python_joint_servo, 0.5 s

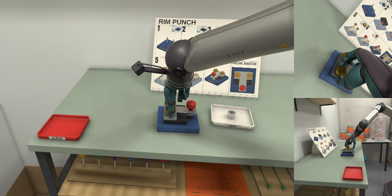R joints -9 64 47 73 91 -46 -103, 632 357 69, 0 0 -100, 99 16 0, 31, tips 15 24 124, 24 70 125, 7 70 125, -10 40 66, -22 39 60. Torso joints 706. Camera 57 288 444, 84 21 -50, 24 -97 -1
arm.servo_j([-0.158, 1.110, 0.823, 1.280, 1.588, -0.800, -1.799])
arm.gripper.move(0.031)
arm.move_thumb(0.015, 0.024, 0.124)
arm.move_index(0.024, 0.070, 0.125)
arm.move_middle(0.007, 0.070, 0.125)
arm.move_ring(-0.010, 0.040, 0.066)
arm.move_little(-0.022, 0.039, 0.060)
torso.move(0.706)

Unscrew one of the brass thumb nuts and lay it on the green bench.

arm.gripper.move(0.010)
arm.move_thumb(0.015, 0.031, 0.124)
arm.move_index(0.024, 0.064, 0.126)
arm.move_middle(0.007, 0.065, 0.125)
arm.move_little(-0.021, 0.039, 0.060)
